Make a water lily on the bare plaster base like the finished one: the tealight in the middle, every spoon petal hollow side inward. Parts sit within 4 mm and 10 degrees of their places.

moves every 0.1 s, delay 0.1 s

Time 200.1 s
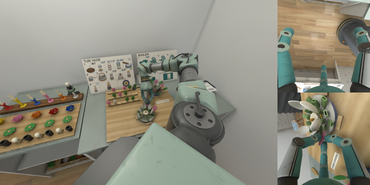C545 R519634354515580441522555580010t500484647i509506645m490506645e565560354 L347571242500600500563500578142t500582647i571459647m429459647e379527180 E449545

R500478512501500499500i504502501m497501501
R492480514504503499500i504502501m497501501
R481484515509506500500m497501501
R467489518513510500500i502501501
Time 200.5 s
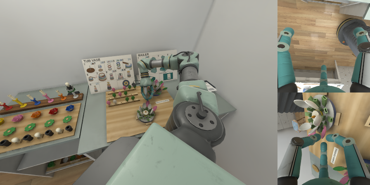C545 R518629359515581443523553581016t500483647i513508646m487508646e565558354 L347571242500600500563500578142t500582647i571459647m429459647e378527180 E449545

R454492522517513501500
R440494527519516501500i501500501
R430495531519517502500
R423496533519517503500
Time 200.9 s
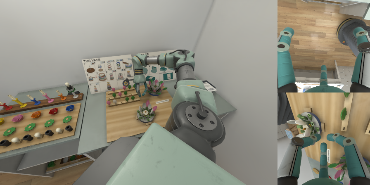C545 R502627367507590457535538585018t500483647i515509646m485508646e559557356 L347571242500600500563500578142t500582647i571459647m429459647e378527180 E449545

R421497534518517504500
R420498533518517504500
R421499533517518505500
R424500531518518506500
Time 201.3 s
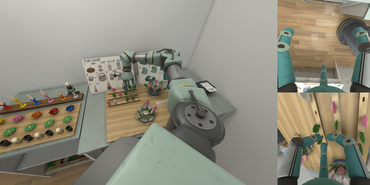C545 R477626378497597475550523583018t500483647i515509647m485508646e543557359 L347571242500600500563500578142t500582647i571459647m429459647e379527180 E449545

R430502529517518507500
R441503524516517507500
R452505520513514507500
R467507514510510505500
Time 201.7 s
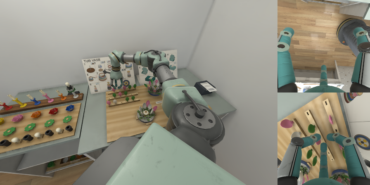C545 R455628388487599494564513575018t500483647i515509647m485508646e526559360 L348571242500600500563500578142t500582647i571459647m429459647e379527180 E449545

R480509509
R490507504
hold
hold
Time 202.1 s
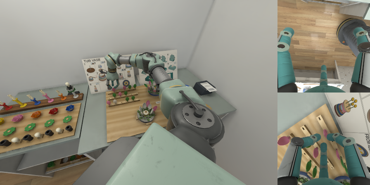C545 R447630392484599501569511572018t500483647i515509647m485508646e520561359 L348571242500600500563500578142t500582647i571459647m429459647e379527180 E449545

hold
hold
R501506499501501500500
R501513499501502499500
R501519499
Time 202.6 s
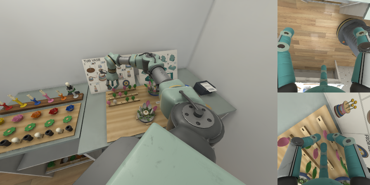C545 R447631392484599502569510572018t500483647i515509647m485508646e520562359 L348571242500600500563500578142t500582647i571459647m429459647e379527180 E449545

R501519499t500505500i496498500m503498500
R501516500i495497500m504498500
R501511499t500505500
R501506499t500505500i495497500m504498500
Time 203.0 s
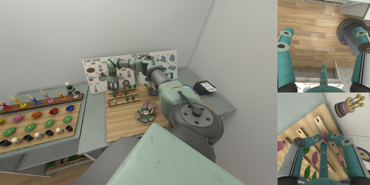C545 R447638392485599502570509571011t500487647i512507647m488507647e518565358 L348571242500600500563500578142t500582647i571459647m429459647e379527180 E449545

Rt500505500i495497500m504498500
Rt500501499i498499498m501499499
Rt500505497i492495495m507496496
Rt500510494i486492490m513493492
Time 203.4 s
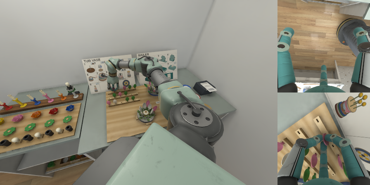C545 R447639392484599502570509571007t500489647i510506647m489506647e518566358 L348571242500600500563500578142t500582647i571459647m429459647e379527180 E449545

R501497499t500513493i483490489m516492490
R501491498i483490489m514494492
R501482498t500510494m513496493
R503470496500502500500m513497493
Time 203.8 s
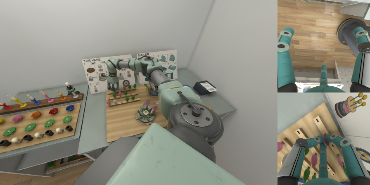C545 R447638392485599502570509571003t500492646i509506646m492503645e518566358 L348571242500600500563500578142t500582647i571459647m429459647e379527180 E449545

R505461494498506499500i484489489
R510460490495518496500
R513464487491531492500
R519471483489544488500
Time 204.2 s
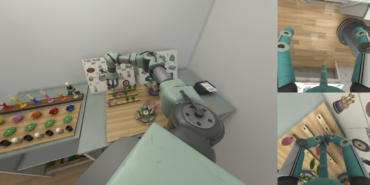C545 R449627390487599501577510563003t500492645i510506646m492503645e520560359 L348571242500600500563500578142t500582647i571459647m429459647e379527180 E449545

R524476480489552485500m513498493
R529480476490557483500
R534483474492558481500
R538486471494559479500i484488489m514499493
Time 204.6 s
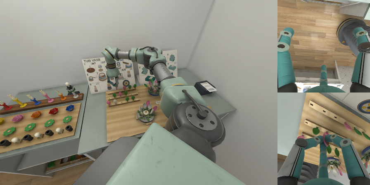C545 R457620384501600493599500511003t500492645i510506646m492503645e521555359 L348571242500600500563500578142t500582647i571459647m429459647e379527180 E449545

R542490469496559478500
R543493467499558476500
R544496466501558475500
R544499466504557473500
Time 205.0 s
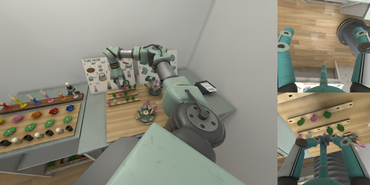C545 R470617374517597483583477450003t500492645i510506646m492503645e526552360 L348571242500600500563500578142t500582647i571459647m429459647e379527180 E449545

R543502467506556472500m514500494
R541506468508555470500
R539509469510554469500
R536513472512551469500
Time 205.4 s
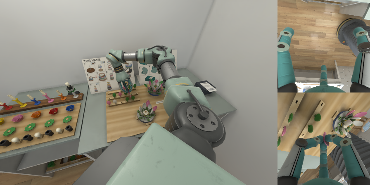C545 R484618364533591474528464411003t500492645i510506647m492504645e532554360 L347571242500600500563500578142t500582647i571459647m429459647e379527180 E449545

R533516474513546471500
R529521475511534477500
R526525477507522484500t501509495i483487488m513501493
R520524481504511491500
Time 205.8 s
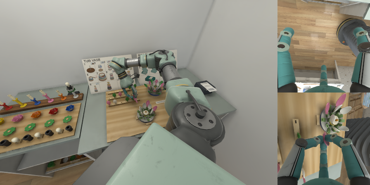C545 R495623355545583467474476406003t500492645i510506647m492504645e536558360 L347571242500600500563500578142t500582647i571459647m429459647e379527180 E449545

R515520486502505496500
R509513492
hold
R501501498
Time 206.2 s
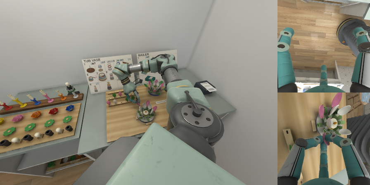C545 R499630351547581465466480408003t500492645i510505647m493504644e539563359 L347571242500600500563500578142t500582647i571459647m429459647e379527180 E449545

Rt501508496m512501495
hold
hold
R501500499500502499500
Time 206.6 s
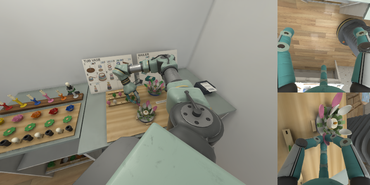C545 R499630351547581465467480408003t500492645i510505647m492504645e540564359 L347571242500600500563500578142t500582647i571459647m429459647e379527180 E449545

R503501499500505498500
R504503499500506497500
R504504498t501509495i482487487m512502495
R504504498
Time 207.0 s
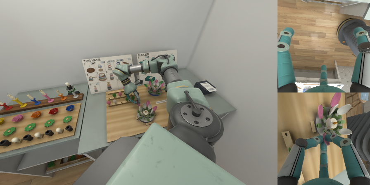C545 R500631351547580463462481410003t500492645i510505647m492504645e540564359 L347571242500600500563500578142t500582647i571459647m429459647e379527180 E449545

R503504497
R503504496t501508496
R503504496
R504504496
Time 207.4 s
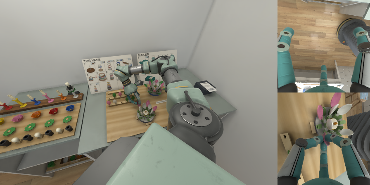C545 R501633350547580463461481410003t500492645i510505647m493504645e540565359 L347571242500600500563500578142t500582647i571459647m429459647e379527180 E449545

R504504497t501508495
R503504497t501508495
R503505496t501508496m511502496
Rt501508496i481487486
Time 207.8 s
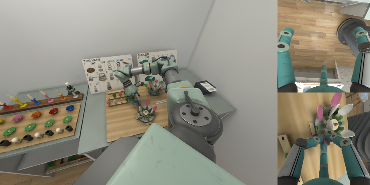C545 R502634350547580463461481410003t500492645i510505647m493504645e541566359 L347571242500600500563500578142t500582647i571459647m429459647e379527180 E449545

R502502497t501508496
Rt501508495
Rt501508496
R501499499t501508496
Rt501508496
Rt502508496
Rt502508496
Rt502508496
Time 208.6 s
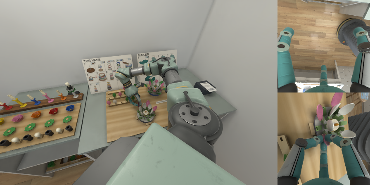C545 R502635349547580463461481410003t500492645i510505647m492504645e541567359 L347571242500600500563500578142t500582647i571459647m429459647e379527180 E449545

R501500499t502508496m510502496
Rt502508496
Rt502508496
Rt502508496
Rt502508496
Rt502508496
Rt501506497i485490490m507500497
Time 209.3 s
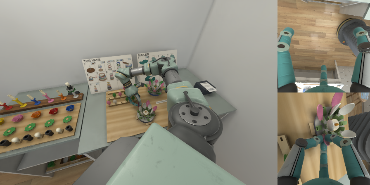C545 R502635349547580463461481410003t500492645i510505646m492504645e541567359 L347571242500600500563500578142t500582647i571459647m429459647e379527180 E449545

R501499499t500502499i495496497m503500499
R501498499t500499500i501500500m499500500
Rt500498500i502501500m498502500
R500497500t500497500i502501500m497502500
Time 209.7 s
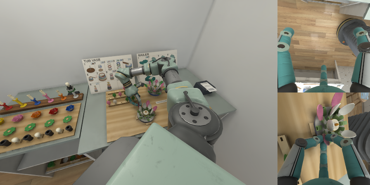C545 R502635349547580463461481410005t500490646i512506647m492504645e541567359 L347571242500600500563500578142t500582647i571459647m429459647e379527180 E449545

R498493502t500496500i503502499m496503500
R495487504t500494500m495504501
R492481508t500495501i502502500
R488477513501498502500
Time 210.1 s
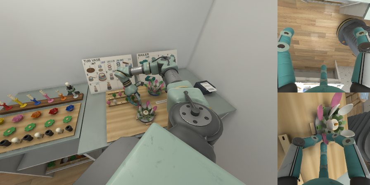C545 R501633350547580463461481410014t500485646i514508646m487507645e541566359 L347571242500600500563500578142t500582647i571459647m429459647e379527180 E449545

R485479520503494508500m498501501
R481483527504489515500t500499500
R476489539506484520500
R469492550508481524500
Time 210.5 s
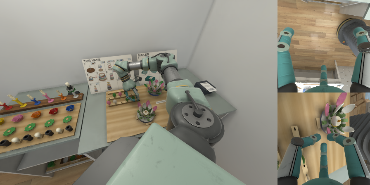C545 R496628357541585468469480407018t500483647i515509647m485509646e539562360 L347571242500600500563500578142t500582647i571459647m429459647e379527180 E449545

R463495561510478525500
R458496567512477526500
R459498568513476524500
R462500563514476523500
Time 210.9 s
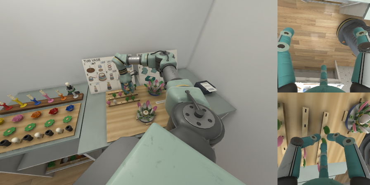C545 R483627377522596485497485401019t500483646i515509647m485509646e537560360 L347571242500600500563500578142t500582647i571459647m429459647e379527180 E449545

R469503552514478519500
R476505541513481517500
R483507528510487512500
R490509518506492507500
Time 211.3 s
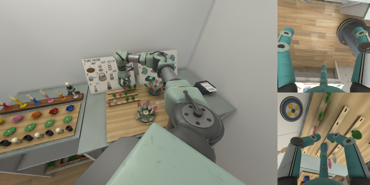C545 R473628394503600501522501403019t500483646i515509647m485509646e533561360 L348571242500600500563500578142t500582647i571459647m429459647e379527180 E449545

R495507509
R498505503
hold
hold
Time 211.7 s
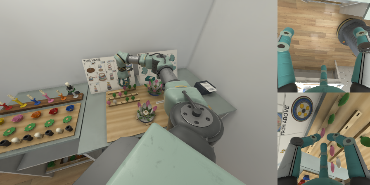C545 R470631398498600505527505404019t500483646i515509647m485509646e533563359 L347571242500600500563500578142t500582647i571459647m429459647e379527180 E449545

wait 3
R500498499
R500497499
hold
hold
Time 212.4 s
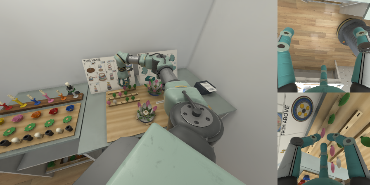C545 R470630398498600505527505404019t500483646i515509647m485509646e533564360 L347571242500600500563500578142t500582647i571459647m429459647e379527180 E449545

hold
hold
R501506498501500500500
R501513498502500501500
R501519499
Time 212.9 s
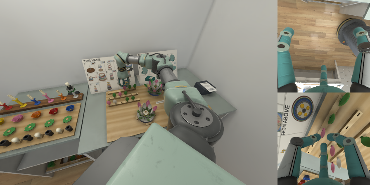C545 R470631398498600505527506404019t500483646i515509647m485509646e533564360 L347571242500600500563500578142t500582647i571459647m429459647e379527180 E449545

R500519500t500504500i496498500m503498500
R500516500i496497500
R500511500t500505500i495497500m504498500
R501506499t500505500i495497500m504498500
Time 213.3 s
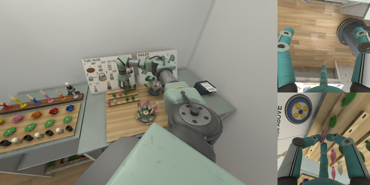C545 R470638398498600506527507404013t500486646i512507647m487507646e533567359 L347571242500600500563500578142t500582647i571459647m429459647e379527180 E449545

Rt500504500i495497500m504498500
Rt500499500i499500500m504497500
Rt500503498i495497497m503497498
Rt500508495i490493493m509494494
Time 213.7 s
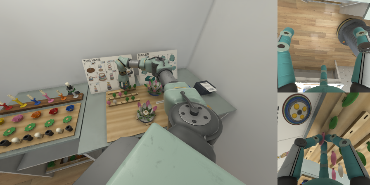C545 R470639398498600507527507404008t500487647i510506648m490506647e532568359 L347571242500600500563500578142t500582647i571459647m429459647e379527180 E449545

R500498499t500513494i486491491m512493492
R500491498t500510495i491493494m508494494
R501482497i493494495
R502470495500501500500i494493495
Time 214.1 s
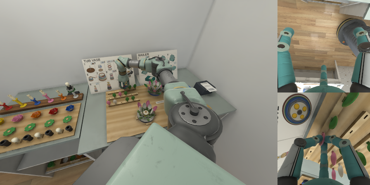C545 R470638398498600506527507404003t500489646i506505645m492506645e532568359 L347571242500600500563500578142t500582647i571459647m429459647e379527180 E449545

R503461491501504499500
R505457481501514496500
R508459471501525492500
R512465457503536489500t500510495i493491495m507493495
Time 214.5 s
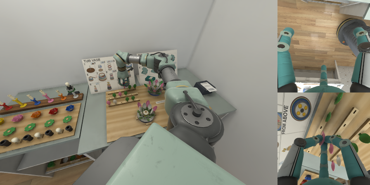C545 R471627395500600508520507402003t500489646i506505645m492506645e535562360 L348571242500600500563500578142t500582647i571459647m429459647e379527180 E449545

R516473444505544486500t500511494i492490494m509492494
R519481432508548486500t500513494i491489493m510491493
R522489424510549485500t500513493i490489492m511490492
R524497420512548486500
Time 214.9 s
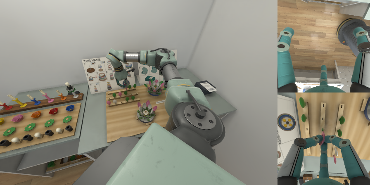C545 R477618378518598509474514404003t500489646i506505645m492505645e536557360 L347571242500600500563500578142t500582647i571459647m429459647e379527180 E449545

R524504418514547486500e484500501
R524511420516546486500e475500500
R523514424518545486500e469499500
R521516433519542487500e464503498
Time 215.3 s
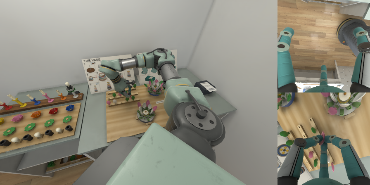C545 R484619353537592510434534433003t500489646i506505645m492505645e533556360 L347570242500600500563500578142t500582647i571459647m429459647e379527180 E449545

R519517443519538488500i491488493m510490493e465510497
R516517455517531490500
R515517465513524492500
R513517477508515495500
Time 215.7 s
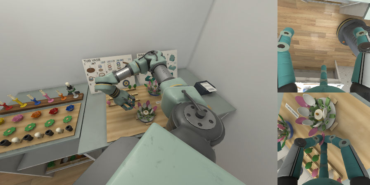C545 R491625335553584511420553472003t500489646i506504646m492505645e523559359 L347571242500600500563500578142t500582647i571459647m429459647e379527181 E449545

R511515487
R508510494t500510495i497492496m504493496
hold
R502501499
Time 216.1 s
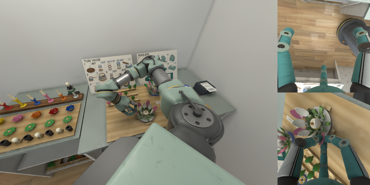C545 R494630331556582510420557482003t500488646i507504646m492505645e521564359 L347571242500600500563500578142t500582647i571459647m429459647e379527180 E449545

Rt500512493
hold
hold
hold
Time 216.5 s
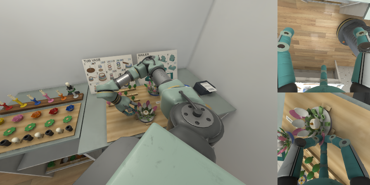C545 R494630331556582509420557482004t500488646i507504645m492505645e521565359 L347571242500600500563500578142t500582647i571459647m429459647e379527180 E449545

hold
R501499500
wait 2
R501500500501499501500
R503501499500498501500
R504503499500497502500
R505504499
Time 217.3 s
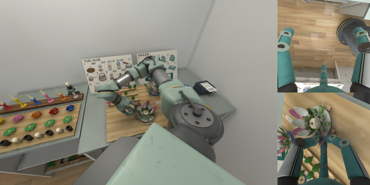C545 R495630331555583510420556481004t500488646i507504645m492505645e521565359 L347571242500600500563500578142t500582647i571459647m429459647e379527180 E449545

R504505500t500512494i497492497m504492496
R504505500
R504505500
R501499499
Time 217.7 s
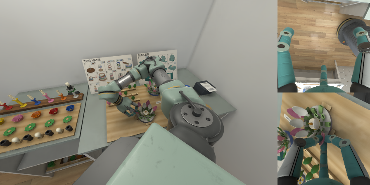C545 R495632331554583511419555480003t500489646i507504646m492505645e523566359 L347571242500600500563500578142t500582647i571459647m429459647e379527180 E449545

Ri495490495m506491495
hold
Rt500513493
Rm505491495
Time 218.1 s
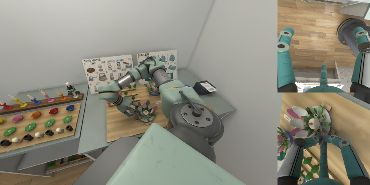C545 R495632331554583511419555480003t500488646i507504645m492505645e523566359 L347571242500600500563500578142t500582647i571459647m429459647e379527180 E449545

hold
Rt500512494i496491496m504491496
R500498499t500511494i498492497m503493497
R499496499
R498494499
R498493499t500513493
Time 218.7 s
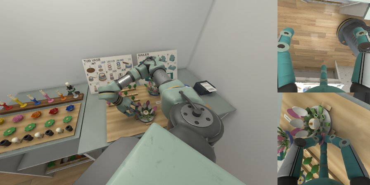C545 R495632331554583511419555480004t500488646i507504645m491505645e522566359 L347571242500600500563500578142t500582647i571459647m429459647e379527180 E449545

R498494499
hold
hold
hold
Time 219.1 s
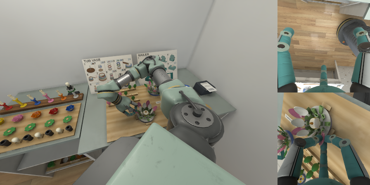C545 R494630331554583511419555480004t500488646i507504645m491505645e522565359 L347571242500600500563500578142t500582647i571459647m429459647e379527180 E449545

hold
R502500499
R503502499499499500500
R504503500
R504504500
R504504500
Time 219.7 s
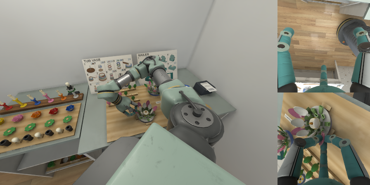C545 R495631331554583511419555479004t500488646i507504645m491505645e522565359 L347571242500600500563500578142t500582647i571459647m429459647e379527180 E449545

R504505500
R504505500
R504505500
R504504500
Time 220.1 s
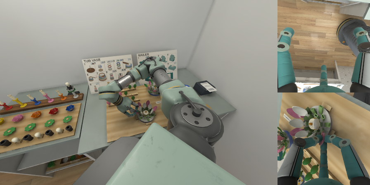C545 R496632331554583511419555479004t500488646i507504645m491505645e523566359 L347571242500600500563500578142t500582647i571459647m429459647e379527180 E449545

R505504500
R505504501
R505505501
hold
